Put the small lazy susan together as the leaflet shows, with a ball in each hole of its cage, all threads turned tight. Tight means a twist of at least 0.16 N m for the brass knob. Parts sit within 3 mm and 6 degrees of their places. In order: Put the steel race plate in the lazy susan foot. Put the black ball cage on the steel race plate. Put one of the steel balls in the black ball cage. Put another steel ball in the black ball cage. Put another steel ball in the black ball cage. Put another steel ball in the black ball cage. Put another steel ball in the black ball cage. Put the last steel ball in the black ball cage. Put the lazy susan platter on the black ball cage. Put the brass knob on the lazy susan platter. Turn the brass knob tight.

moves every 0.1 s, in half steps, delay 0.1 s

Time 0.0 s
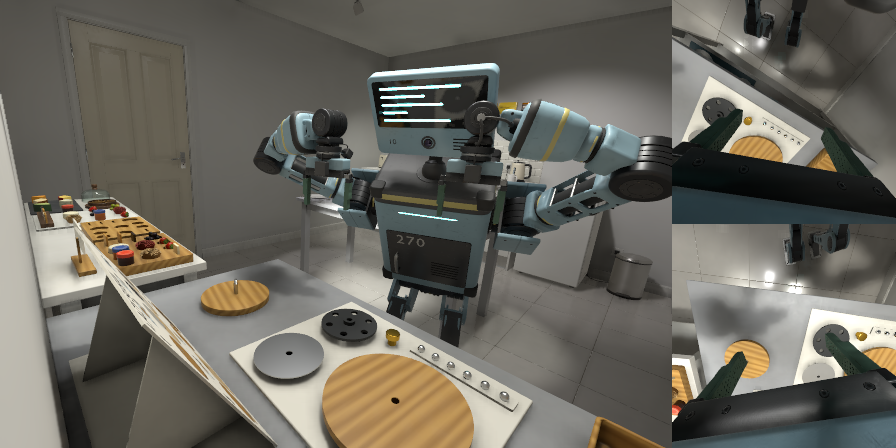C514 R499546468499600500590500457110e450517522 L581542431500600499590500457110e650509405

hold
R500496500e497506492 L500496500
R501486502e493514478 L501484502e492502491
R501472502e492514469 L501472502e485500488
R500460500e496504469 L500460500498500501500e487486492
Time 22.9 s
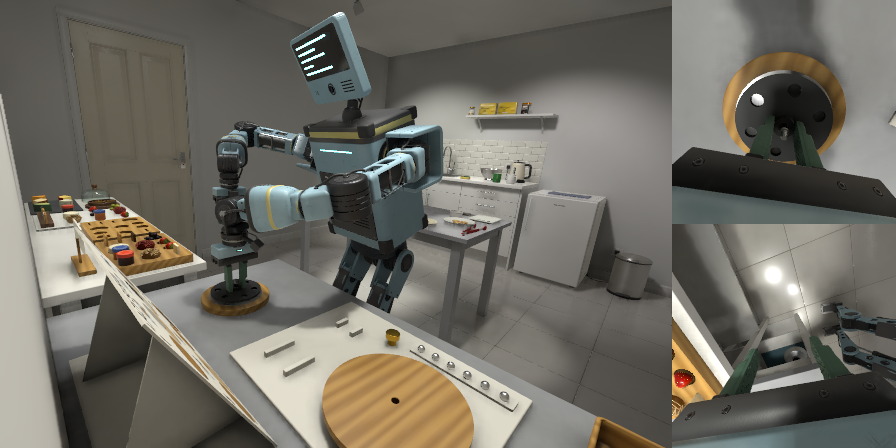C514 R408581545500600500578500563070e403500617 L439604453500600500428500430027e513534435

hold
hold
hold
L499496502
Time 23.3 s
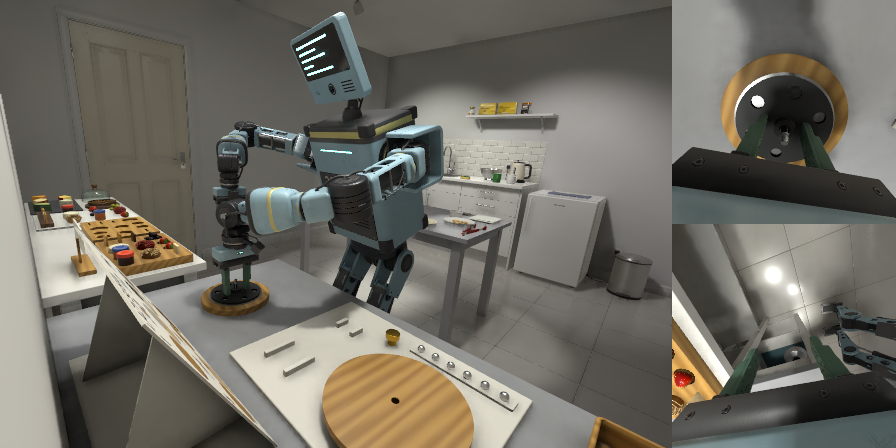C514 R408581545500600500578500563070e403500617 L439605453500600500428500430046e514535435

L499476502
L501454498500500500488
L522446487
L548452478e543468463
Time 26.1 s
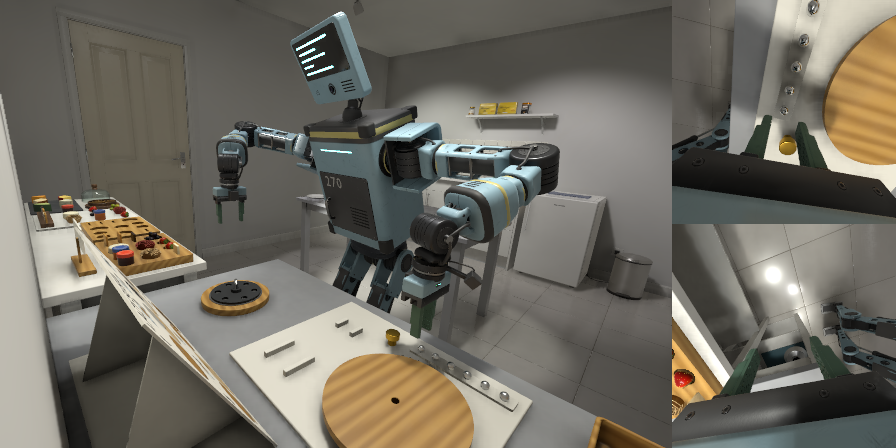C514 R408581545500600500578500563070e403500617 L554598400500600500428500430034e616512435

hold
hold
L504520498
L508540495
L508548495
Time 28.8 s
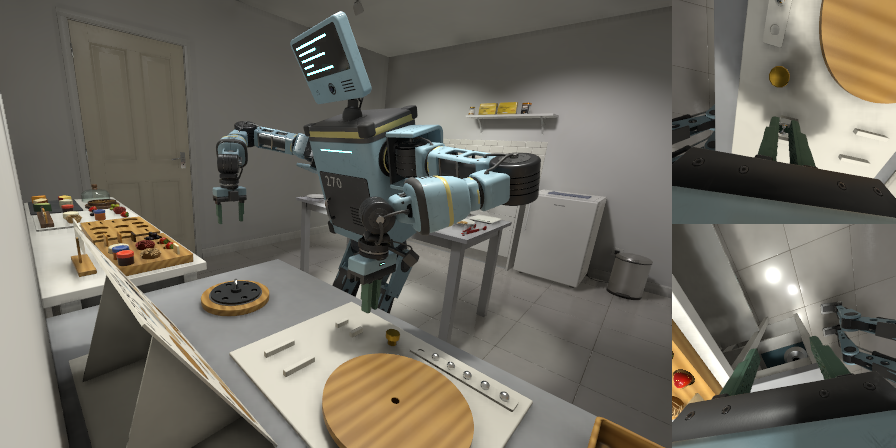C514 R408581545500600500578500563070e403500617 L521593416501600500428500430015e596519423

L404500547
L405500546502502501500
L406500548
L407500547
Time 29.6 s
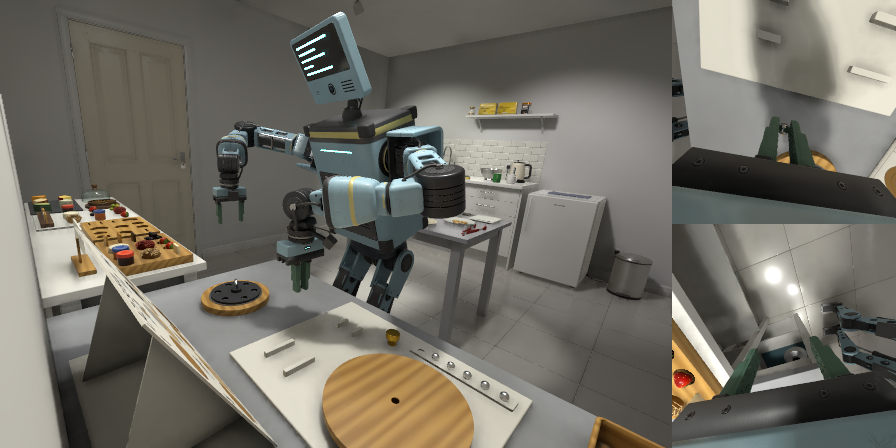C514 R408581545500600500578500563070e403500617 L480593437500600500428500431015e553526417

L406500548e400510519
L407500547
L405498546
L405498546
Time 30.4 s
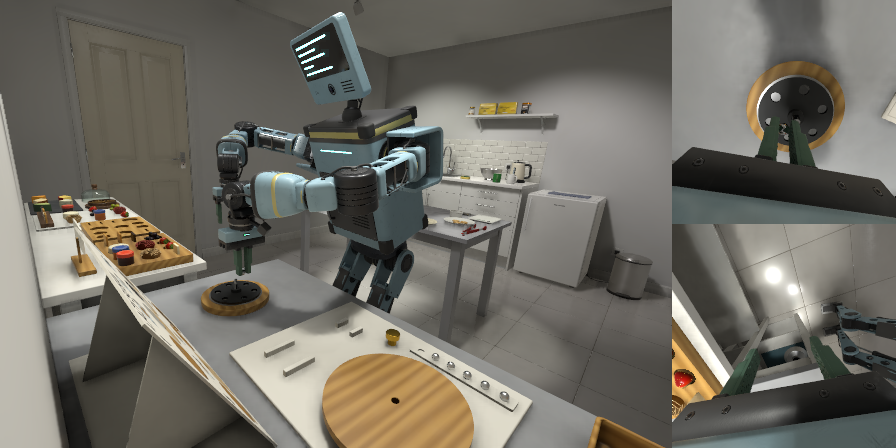C514 R408581545500600500578500563070e403500617 L439593458501600501428501431015e512529434

L444498527499500502500
L472502516
hold
hold
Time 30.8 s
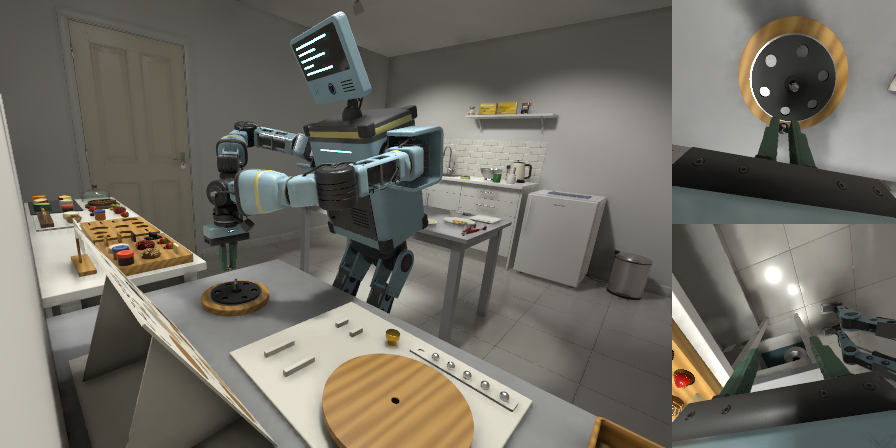C514 R408581545500600500578500563070e403500617 L431593462500600500428500431015e505529440

hold
hold
hold
L502516497
L503530495
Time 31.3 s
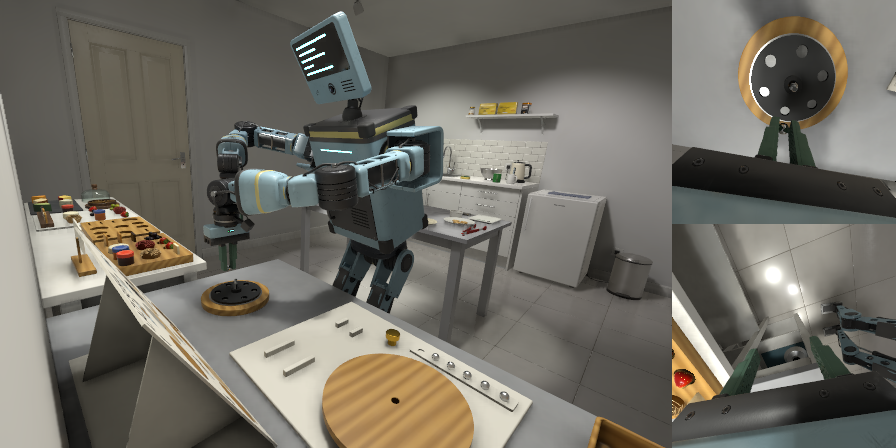C514 R408581545500600500578500563070e403500617 L431593462500600500428500431015e506530440

L503540495
L502538497
L503536499
L500530500
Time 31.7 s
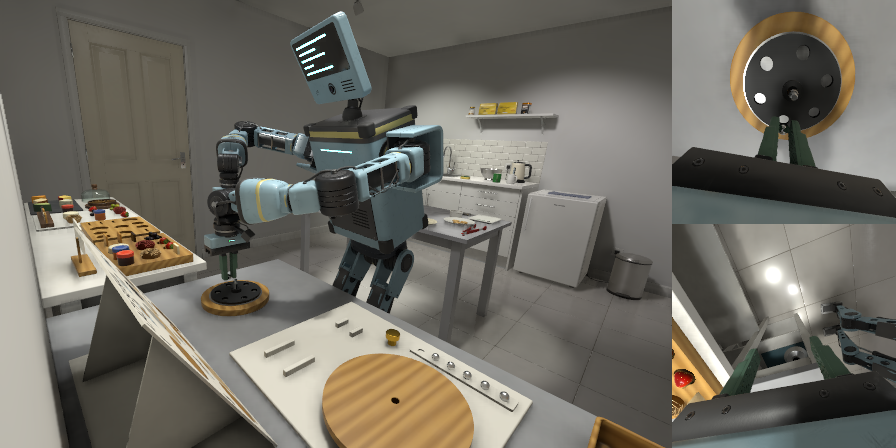C514 R408581545500600500578500563070e403500617 L432601461500600500428500431015e506534441

L500518500
L500506500500500500514
hold
hold
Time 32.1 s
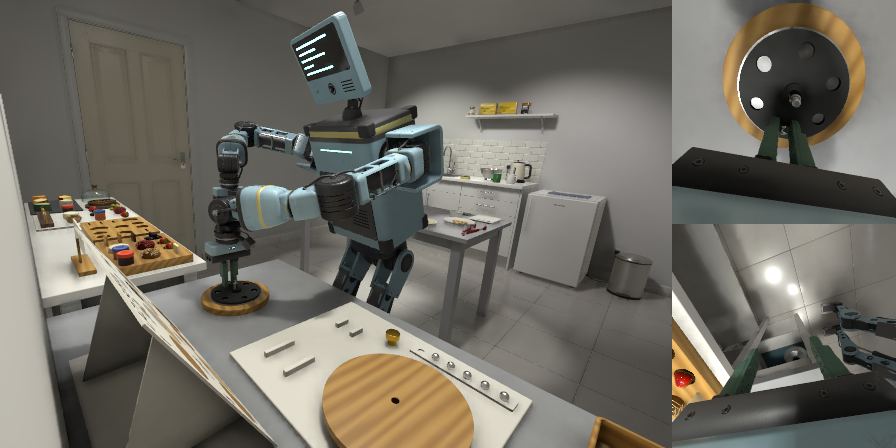C514 R408581545500600500578500563070e403500617 L432605461500600500428500431026e506535442

hold
L500496500
L500476500
L505454499500500500505e504470486
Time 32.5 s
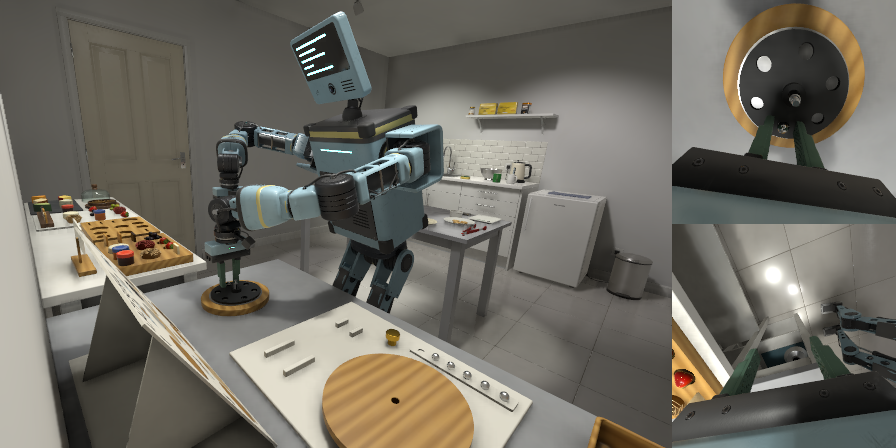C514 R408581545500600500578500563070e403500617 L432602461500600500428500431029e506535441

L530446485e526466464
L558452469
L582476456
L593494450
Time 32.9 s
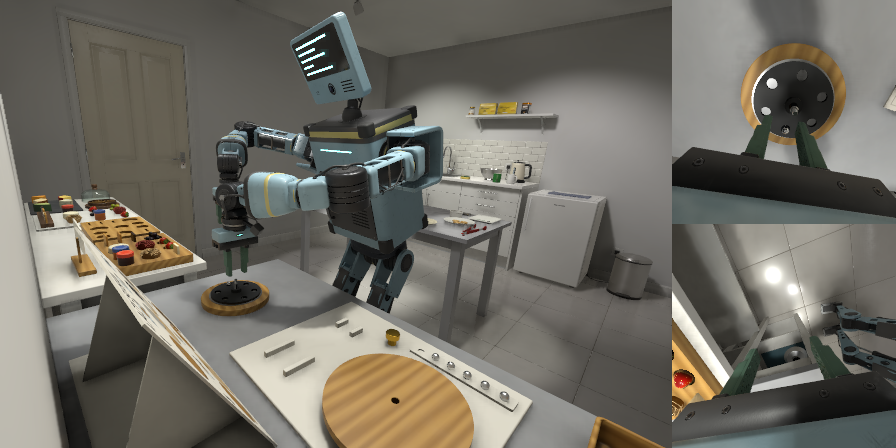C514 R408581545500600500578500563070e403500617 L443593455500600500428500431034e517529431

L595504450
L597504451e593492453
L597504451e594488460
L597504451
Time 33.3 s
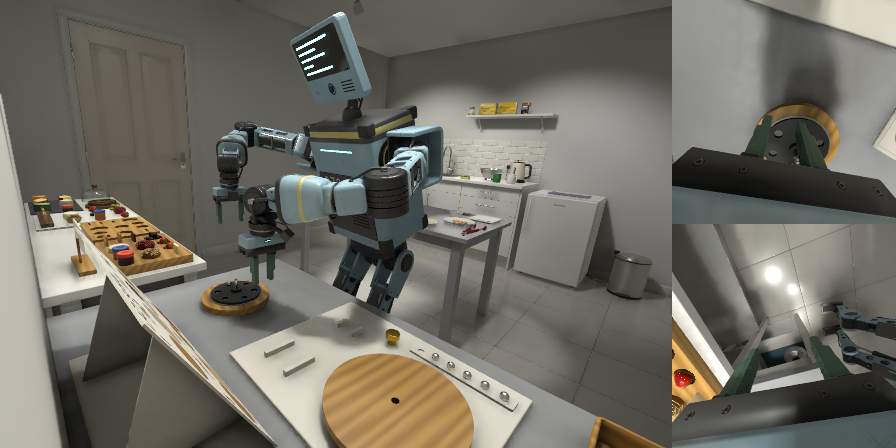C514 R408581545500600500578500563070e403500617 L464594444499600500428500431034e537528421

L597504451
L595504450
L594502449
L595504450
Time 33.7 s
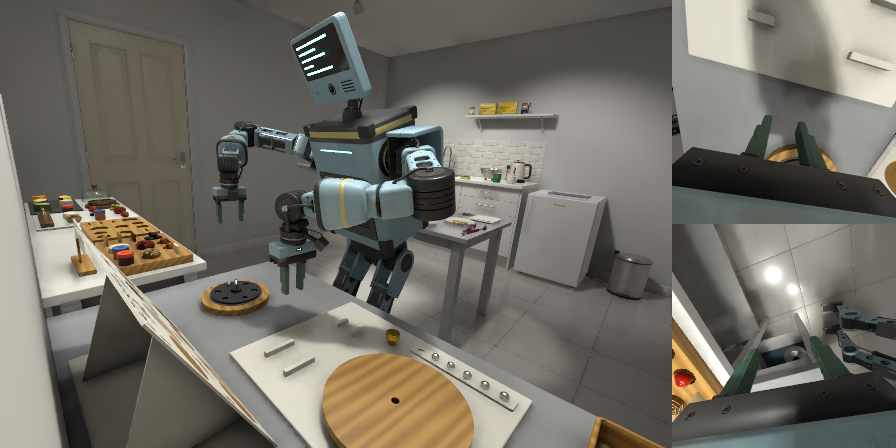C514 R408581545500600500578500563070e403500617 L485595433499600500428500431034e560526417

L597504451
L597504451e595478508
L595504450
L595504450
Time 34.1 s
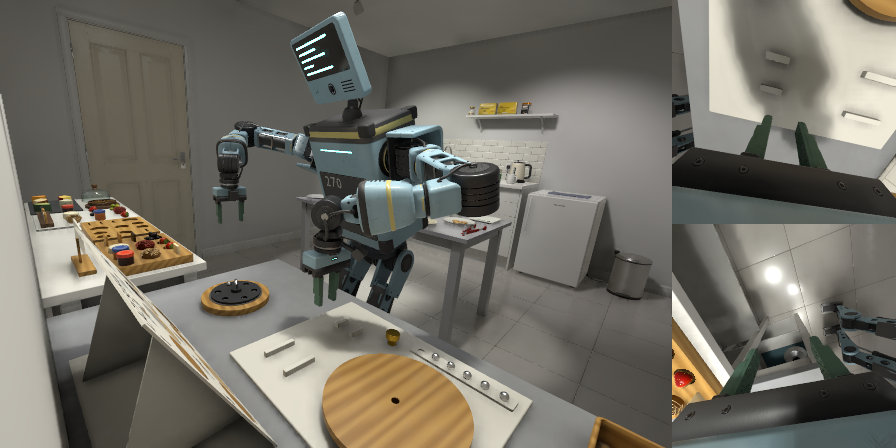C514 R408581545500600499578500563070e403500617 L506596422499600500428500431034e582522418

L595506450
L594504449
L595504450
L595502450
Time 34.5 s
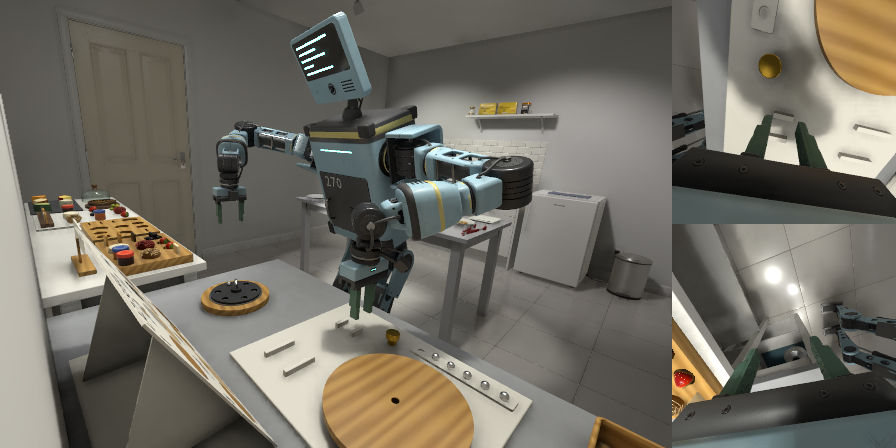C514 R408581545500600500578500563070e403500617 L527597411500600500428500431034e600519425

L595502450
L595504450
L595504450
L592504452
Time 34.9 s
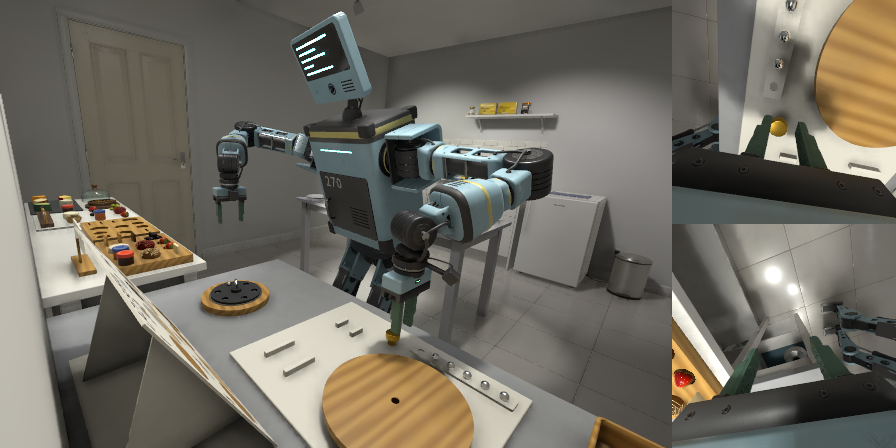C514 R408581545500600500578500563070e403500617 L548598400500600500428500431034e613514432

L575504461
L557502471
L531500483
L510500494498500499500
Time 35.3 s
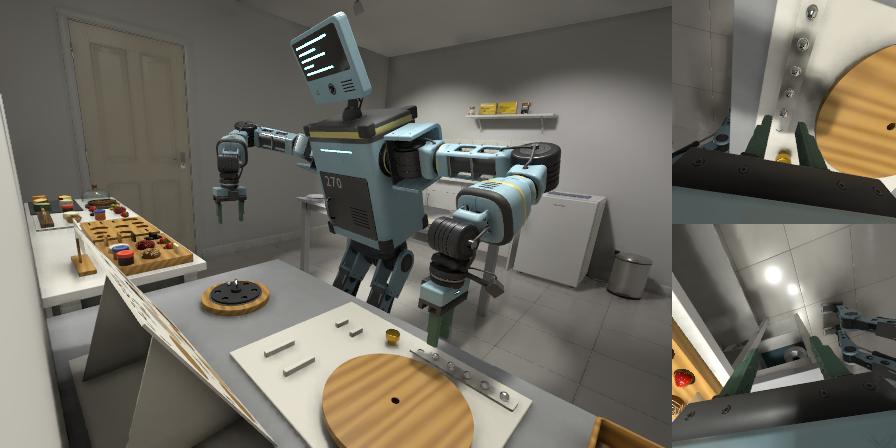C514 R408581545500600500578500563070e403500617 L561598393500600501428500431034e617512436

hold
hold
L497522501
L495542501
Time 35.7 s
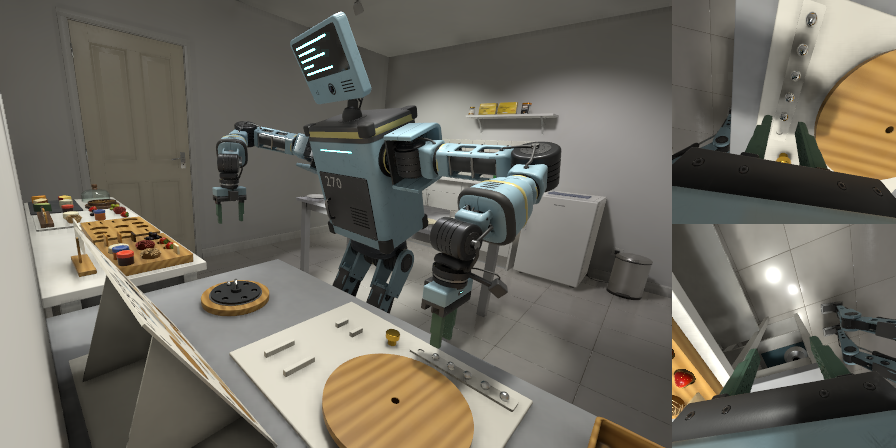C514 R408581545500600500578500563070e403500617 L561600393500600500428500431034e617512436

L495548501
L499542502
L499524502
L500508500
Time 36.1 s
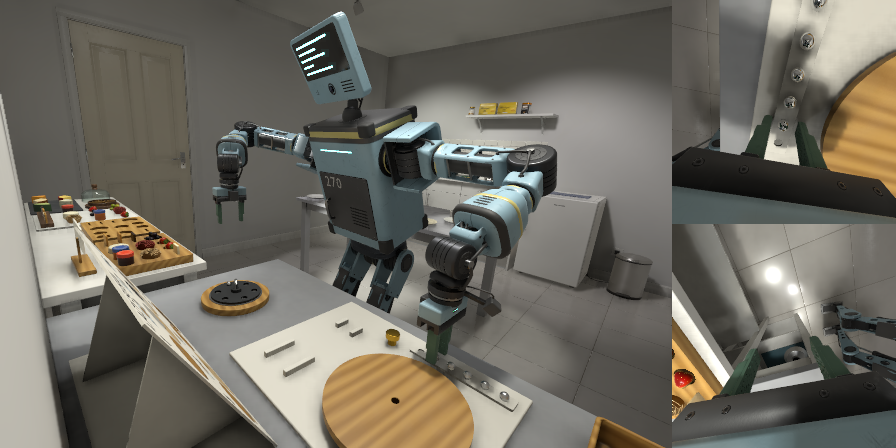C514 R408581545500600500578500563070e403500617 L560609393500600500428500431034e614514433

hold
hold
L500500500500500500477
hold
hold
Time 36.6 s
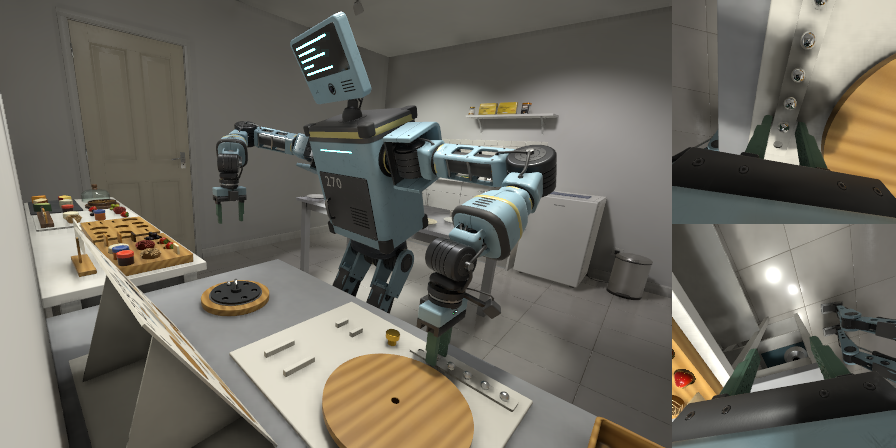C514 R408581545500600500578500563070e403500617 L560609393500600500428500431019e614514433

hold
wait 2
L500494500500500500495
L500474500
L496450502
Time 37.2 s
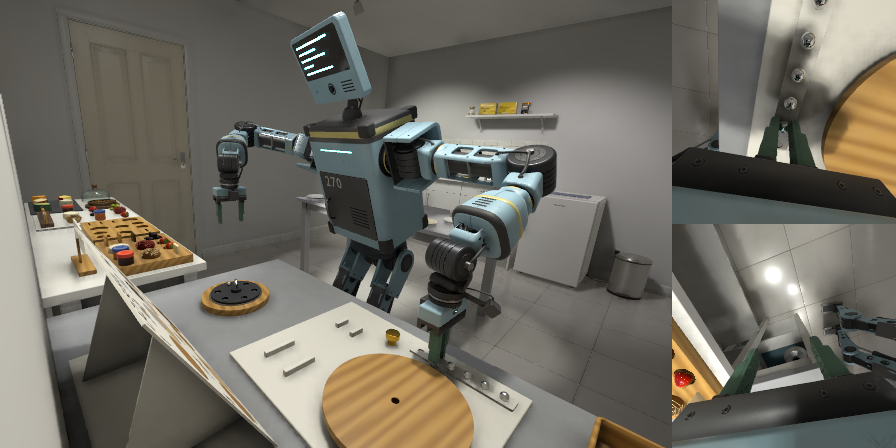C514 R408581545500600500578500563070e403500617 L560608394500600500428500431015e615514434

L479434508e513496510
L454432519e503502499
L428454531
L407482538
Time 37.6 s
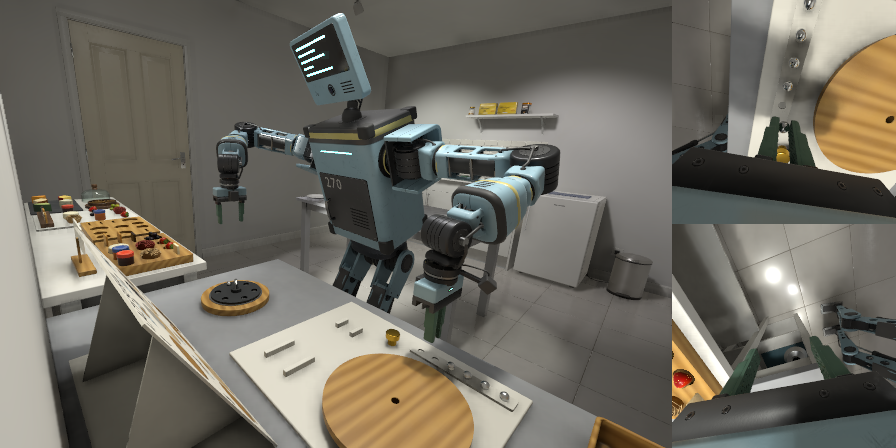C514 R408580545500600500578500563070e403500617 L553594396500600499428499431014e615513434

L400502543
L398502542
L400500543e429516460
L400500543
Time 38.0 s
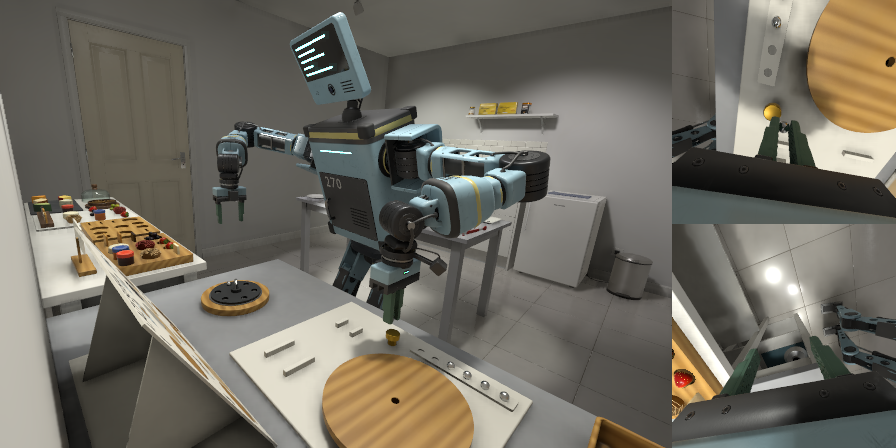C514 R408581545500600500578500563070e403500617 L531593406500600500428500431014e601518425

L400498543
L402502544
L401500541
L398500542
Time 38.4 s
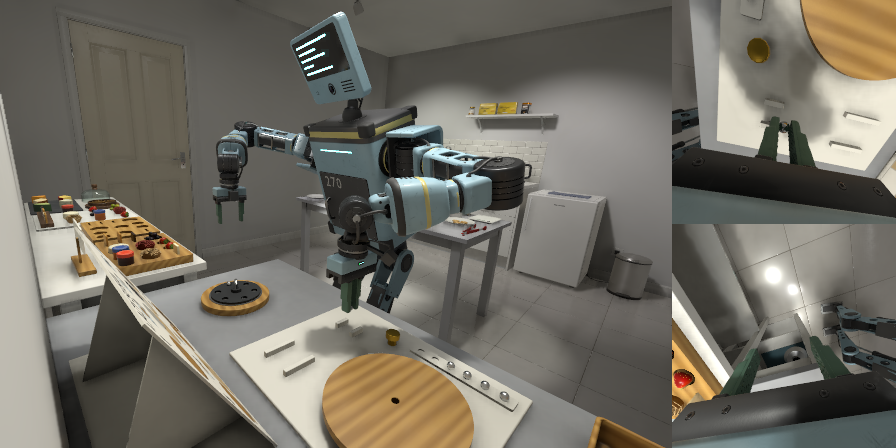C514 R408581545500600500578500563070e403500617 L510593415500600500428500431014e583522418

L400500543e402512485
L400500543e398508491
L400500543
L400500543
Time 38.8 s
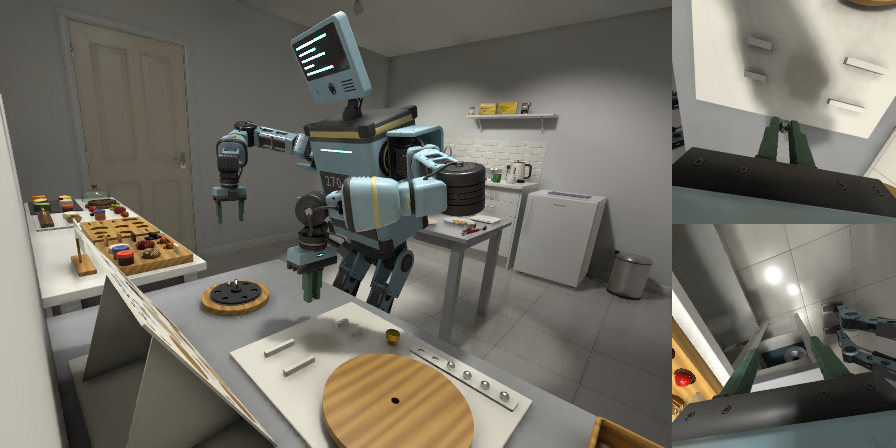C514 R408581545500600500578500563070e403500617 L488593425501600500428500431014e560525416

L398498542
L400500543
L400500543e399506526
L398500542e399502533
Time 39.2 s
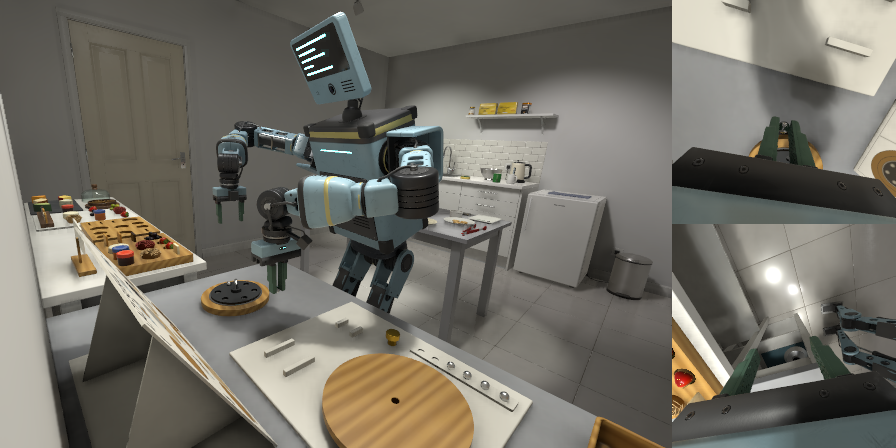C514 R408581545500600500578500563070e403500617 L466593434501600500428500431014e538527420

L398500542e401504541
L400500543e404504547
L400500543e406504556
L404500540e411502563
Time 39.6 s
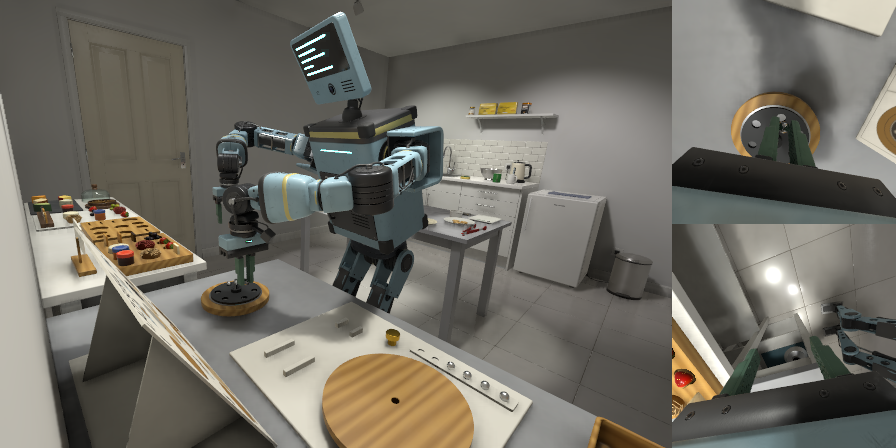C514 R408581545500600500578500563070e403500617 L444593444501600500428501431014e516528431

L420498532
L444498523
L469500512
L486500503
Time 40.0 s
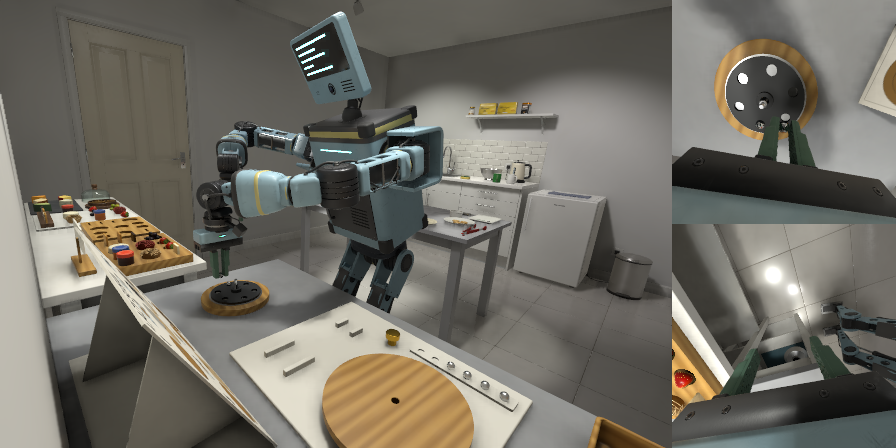C514 R408581545500600500578500563070e403500617 L428593450501600500428501431014e504528441

hold
hold
hold
L498516499
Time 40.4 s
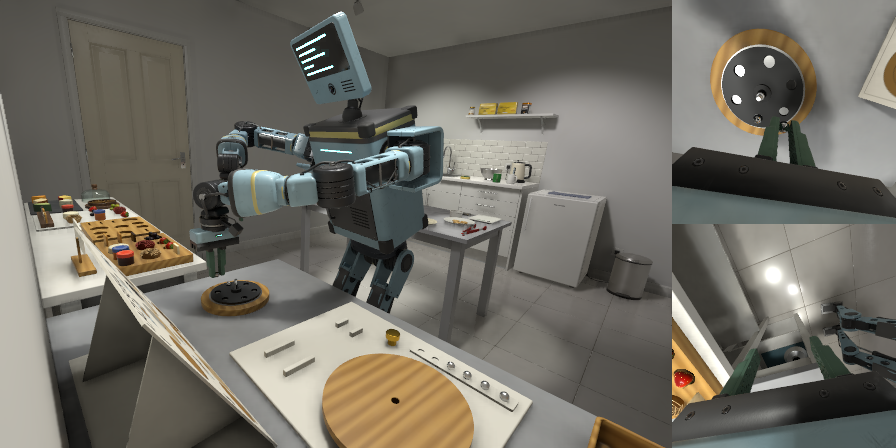C514 R408581545500600500578500563070e403500617 L427593450500600500428500431014e504528441

L498532499
L500540500
L500540500
L500536500
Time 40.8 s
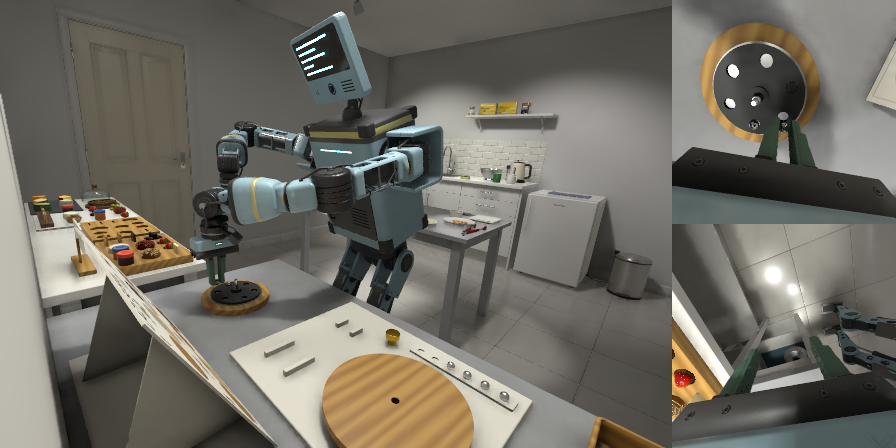C514 R408581545500600500578500563070e403500617 L427601450500600500428500431014e503533443

L500530500
L500518500
L499506502500500500514
hold
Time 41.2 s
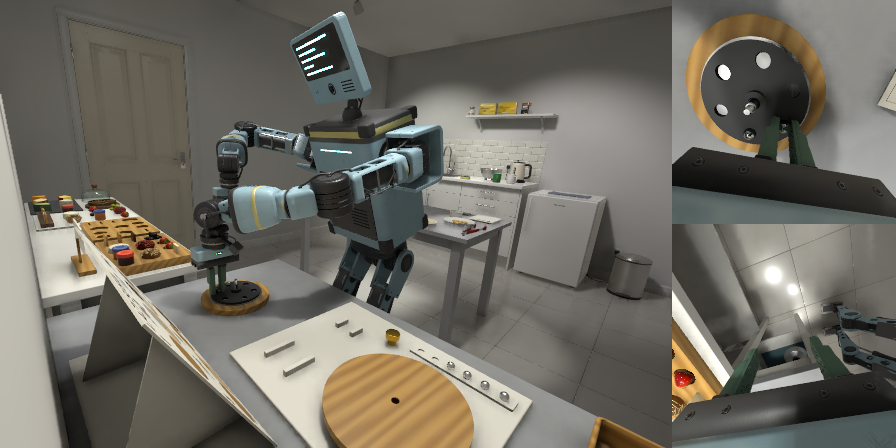C514 R408581545500600500578500563070e403500617 L427605450500600500428500431021e503535445

hold
hold
L501496498
L501476498
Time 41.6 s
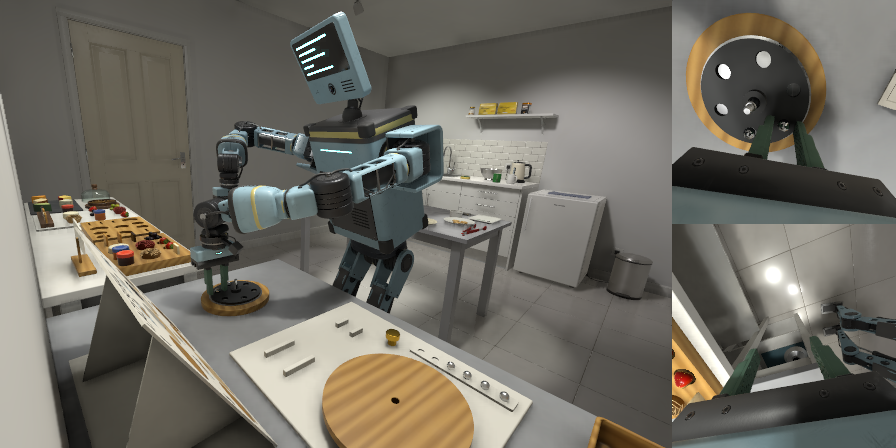C514 R408581545500600500578500563070e403500617 L427605450501600500428500431028e503535445

L504456498500500500505
L526446488e528468461
L554452476e554470441
L580472464e575482433
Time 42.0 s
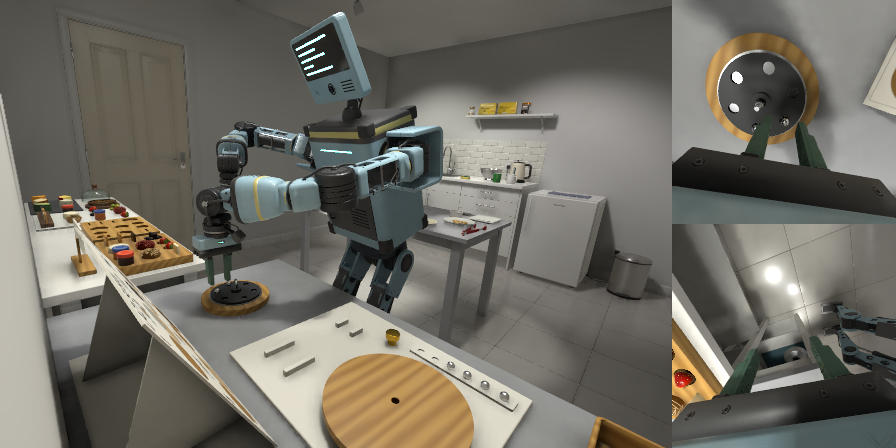C514 R408581545500600500578500563070e403500617 L433594448500600500428500431033e509529437

L592492459e587494436
L597504458e593498442
L597506458e595498450
L597504455e597496458
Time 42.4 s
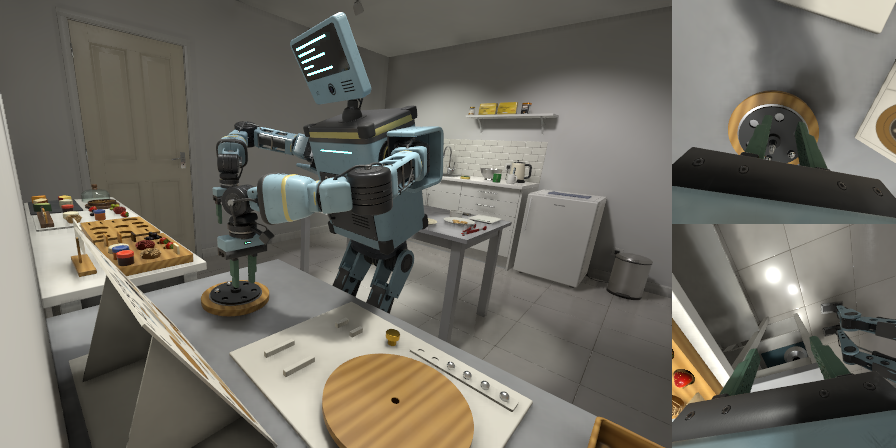C514 R408581545500600500578500563070e403500617 L453594438500600500428500431033e529528424

L598504456e596494464
L597504458e596492471
L596504457
L596502457
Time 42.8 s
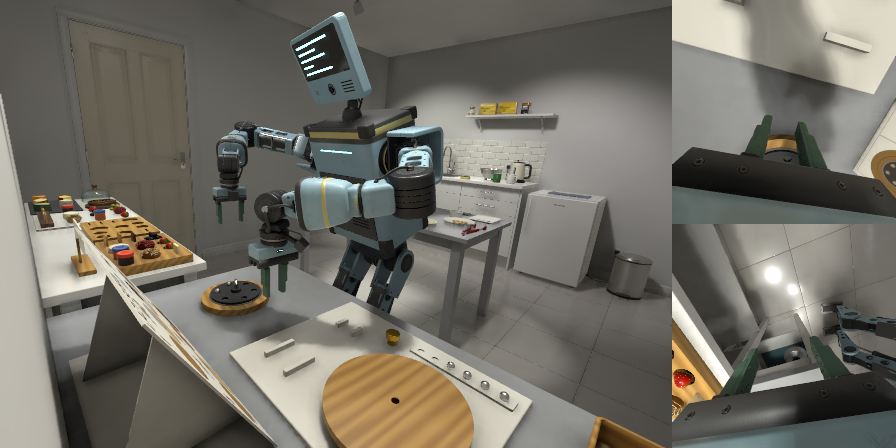C514 R408580545500600499578500563070e403500617 L474594429500600499428499431033e550526417

L597506458
L596504457
L596502457
L596502457
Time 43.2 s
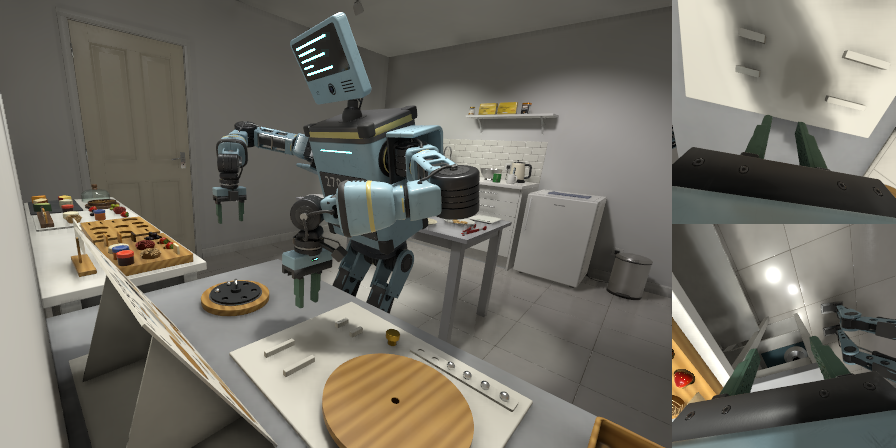C514 R408581545500600500578500563070e403500617 L495596419500600500428500431033e571525417

L596504457
L596504457
L596504457
L594502456
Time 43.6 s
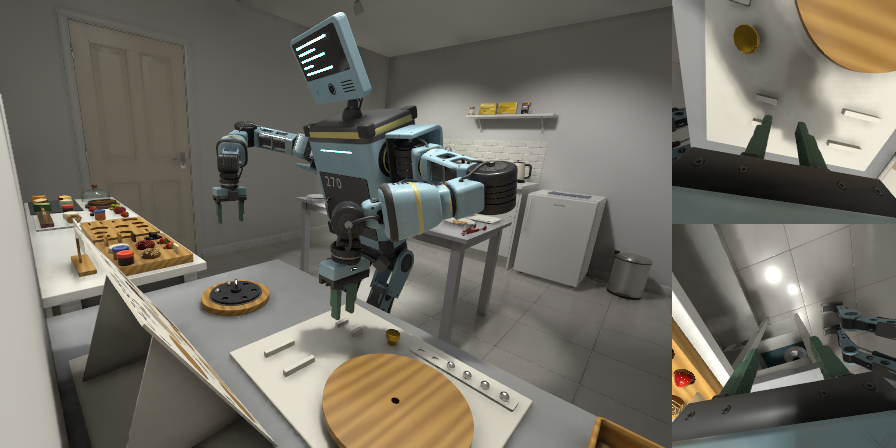C514 R408581545500600500578500563070e403500617 L517596410500600500428500431033e591521421

L593502458
L596504457
L596504457
L597504455
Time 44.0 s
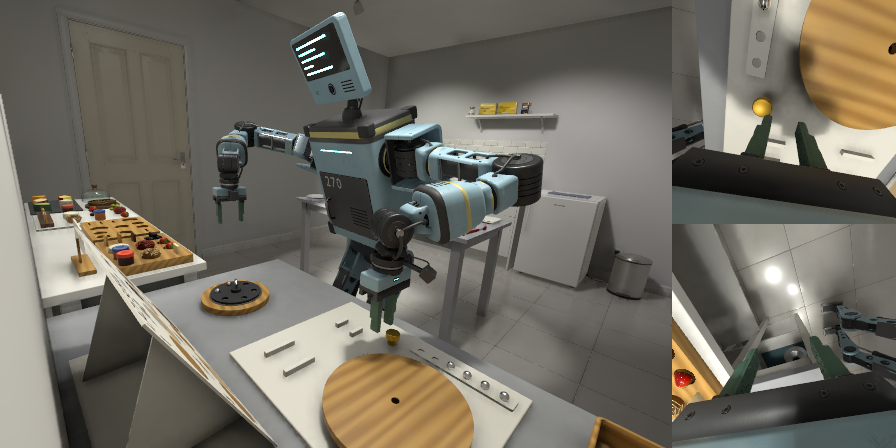C514 R408581545500600500578500563070e403500617 L537597400500600500428500431033e606517428

L597502455500500500500
L596504457
L590504458
L573502467
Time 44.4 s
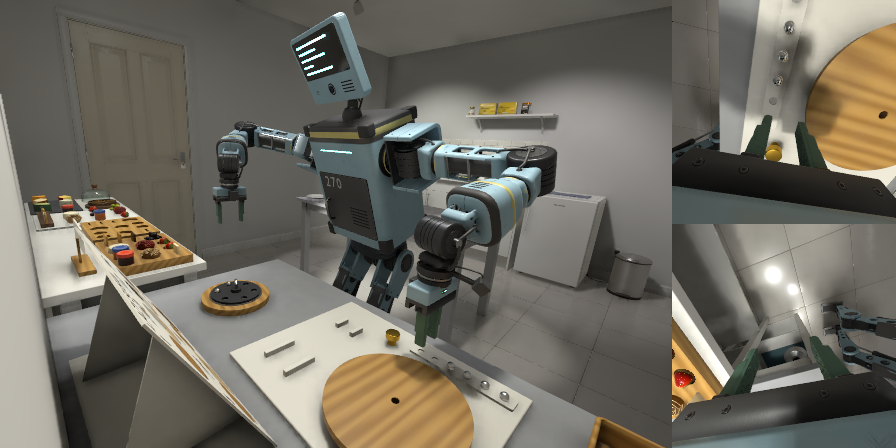C514 R408581545500600500578500563070e403500617 L558598391500600500428500431033e615513434

L551500477e520498514
L529502487
L511500493
L504500498
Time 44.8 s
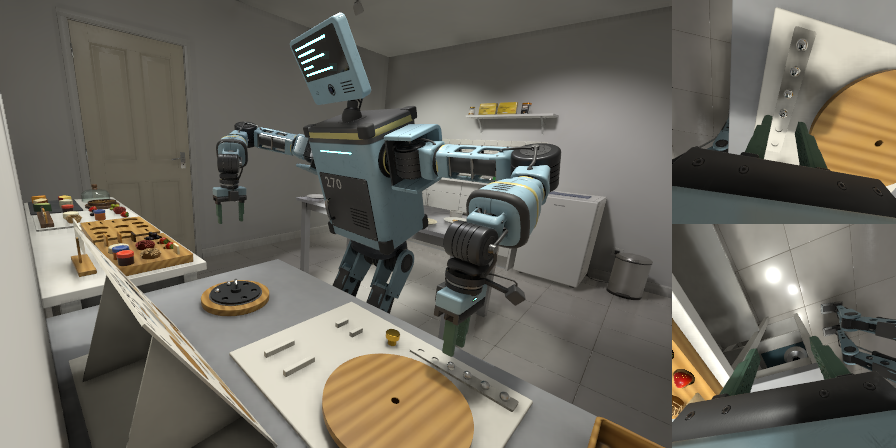C514 R408581545500600500578500563070e403500617 L565598387500600500428500431033e618513436

hold
hold
hold
L499522502
L499542502
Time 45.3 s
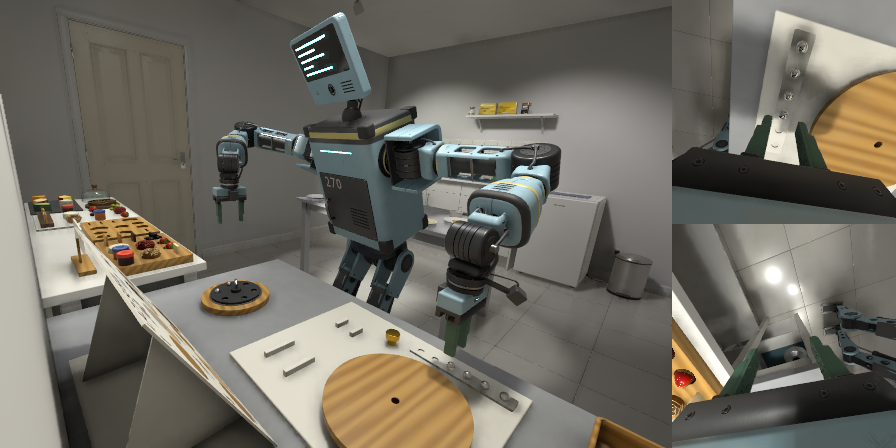C514 R408581545500600500578500563070e403500617 L566599387500600500428500431033e617513436

L499550502
L500542500
L502526501
hold
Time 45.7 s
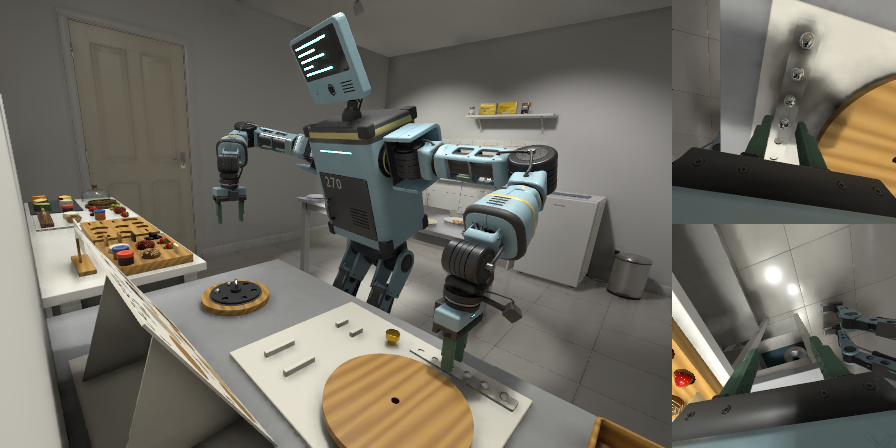C514 R408581545500600500578500563070e403500617 L566609387500600500428500431033e614515433

hold
L500500500500500500478
L498500499
hold
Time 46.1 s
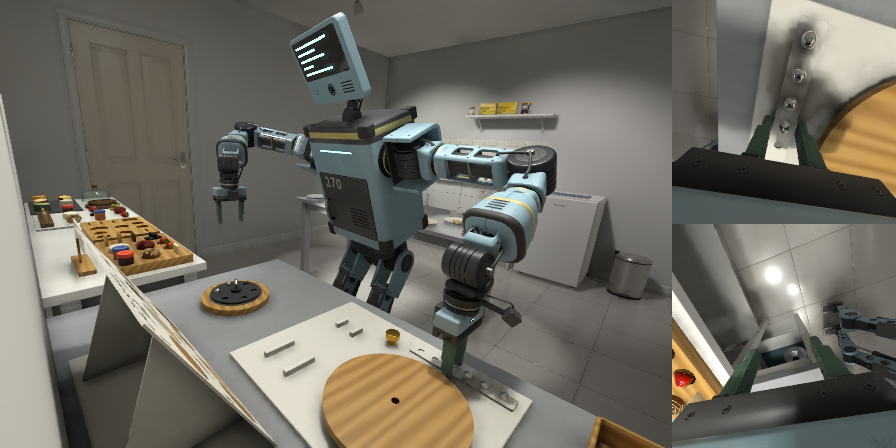C514 R408581545500600500578500563070e403500617 L566609387500600500428500431018e614515433

hold
L500500500500500500495
hold
L500496500
L500474500
L496450502
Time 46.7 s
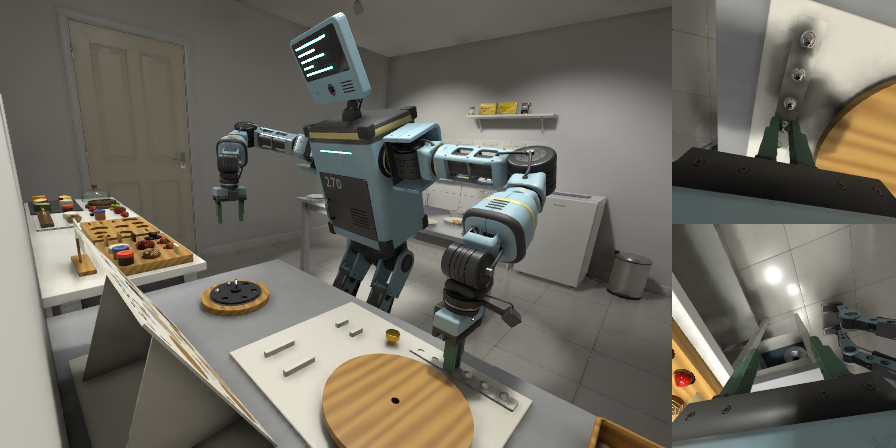C514 R408581545500600500578500563070e403500617 L565608387500600500428500431015e615514434

L479434508
L456432518
L430454528
L410484537
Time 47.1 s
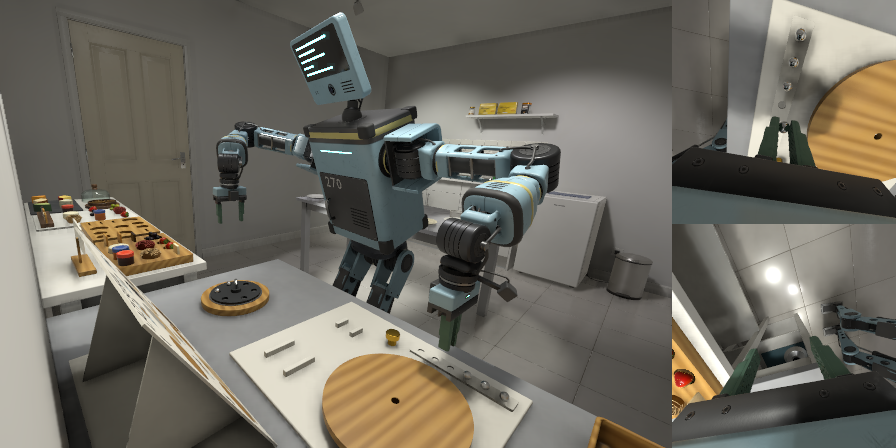C514 R408581545500600500578500563070e403500617 L559594390500600500428500431015e616513434

L401500541
L400502543
L398500542e441516462
L401500541
